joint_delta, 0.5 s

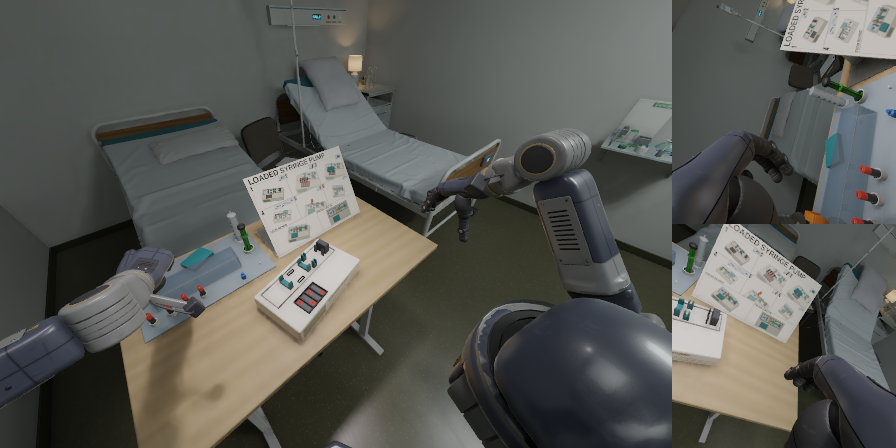R joints 91 70 -46 106 77 -99 1, 380 -450 1159, 0 0 -100, 100 0 0, 96, tips 15 -12 123, 21 106 124, 4 106 125, -13 107 122, -28 104 102. L joints 48 86 -98 110 22 -65 50, 576 182 1075, 46 35 -82, -86 41 -31, 40, tips 15 -19 124, 24 -73 125, 6 -74 125, -10 -41 66, -22 -39 59. Torso joints 642. Base. Head -26 40. Camera 109 -38 1513, 68 -33 -65, -44 -90 0

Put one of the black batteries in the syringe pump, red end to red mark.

R501499500500500500499500 L363460373337394550433497t500497500i500501500m500502500r500501500l500500500 T501 B500500500
